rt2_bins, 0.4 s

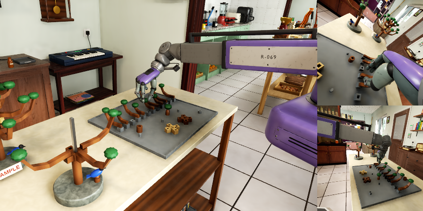R 670 226 118, -1 6 -100, -1 100 6, 20, tips 15 30 122, 23 65 123, 7 65 123, -9 32 79, -18 32 71. Base. Camera -132 765 531, 72 -55 -42, -59 -81 5

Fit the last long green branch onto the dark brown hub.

0 157 69 104 128 128 169 201 128 128 128 128 128 128 128 128 128 128 128 128 128 128 128 128 128 128
